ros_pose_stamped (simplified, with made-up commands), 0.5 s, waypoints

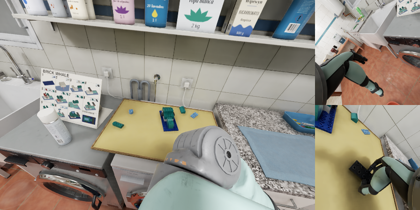R -34 -538 866, 0 0 -100, -19 -98 -1, 16, tips 14 20 90, 14 60 91, 5 37 58. L 540 149 1095, 0 0 -100, -100 0 0, 81, tips 13 10 103, 18 -89 104, 3 -90 105. Base. Head -66 36. Camera 68 -80 1431, 28 -74 -61, -91 -41 7
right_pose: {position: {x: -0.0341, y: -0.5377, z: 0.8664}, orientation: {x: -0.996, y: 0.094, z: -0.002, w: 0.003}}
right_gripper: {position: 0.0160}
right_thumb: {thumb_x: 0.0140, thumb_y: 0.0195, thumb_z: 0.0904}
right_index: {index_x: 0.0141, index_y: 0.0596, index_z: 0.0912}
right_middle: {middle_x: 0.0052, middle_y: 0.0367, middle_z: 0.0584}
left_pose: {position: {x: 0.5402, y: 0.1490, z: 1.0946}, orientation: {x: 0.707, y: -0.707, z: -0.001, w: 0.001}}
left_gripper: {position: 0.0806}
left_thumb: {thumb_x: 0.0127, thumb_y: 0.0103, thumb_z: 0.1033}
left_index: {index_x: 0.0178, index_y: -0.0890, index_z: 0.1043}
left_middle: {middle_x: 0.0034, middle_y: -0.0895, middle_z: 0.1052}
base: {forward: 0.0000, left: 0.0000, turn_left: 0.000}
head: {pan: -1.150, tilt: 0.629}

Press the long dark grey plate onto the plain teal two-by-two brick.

right_pose: {position: {x: 0.0267, y: -0.5541, z: 0.9064}, orientation: {x: -1.000, y: -0.022, z: -0.001, w: 0.003}}
right_gripper: {position: 0.0010}
right_thumb: {thumb_x: 0.0140, thumb_y: 0.0226, thumb_z: 0.0893}
right_index: {index_x: 0.0145, index_y: 0.0569, index_z: 0.0904}
right_middle: {middle_x: 0.0052, middle_y: 0.0367, middle_z: 0.0551}
left_pose: {position: {x: 0.5405, y: 0.1481, z: 1.0947}, orientation: {x: 0.707, y: -0.707, z: 0.000, w: 0.001}}
base: {forward: 0.0000, left: 0.0000, turn_left: 0.001}
